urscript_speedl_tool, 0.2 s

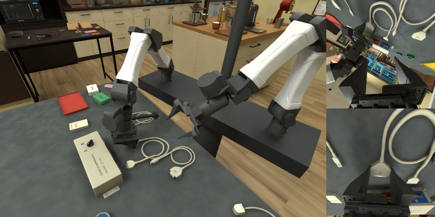R -118 569 516, -15 99 -6, 38 0 -93, 53. L 47 425 454, -82 55 -16, 49 54 -69, 75. Camera 582, 1 60 80, 100 -2 0

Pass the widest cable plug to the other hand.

speedl(in_tool([0.003, -0.006, -0.013, 0.01, 0.02, -0.04]), a=5) # right
rq_move(109) # right
speedl(in_tool([0.013, -0.030, 0.034, 0.02, 0.00, 0.04]), a=5) # left
rq_move(81) # left
